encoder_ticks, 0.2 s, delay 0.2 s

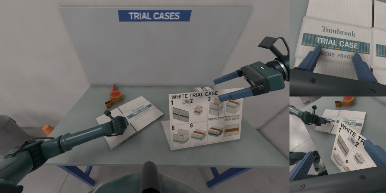R joints 47 72 -17 112 -62 80 -30, 417 -256 356, 26 73 -63, 93 -36 -2, 110. L joints 42 36 -69 111 -165 98 100, 466 194 26, 49 32 -81, 59 -80 4, 69. Torso joints 387. Base. Camera 115 3 547, 79 3 -62, 4 -100 0
2579,2866,1849,3320,1346,2963,1704,110,2521,2456,1262,3306,172,3164,3185,69,387,0,0,2048

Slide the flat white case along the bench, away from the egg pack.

2584,2862,1846,3320,1342,2966,1708,110,2462,2629,1270,3418,187,3054,3156,70,387,0,0,2048
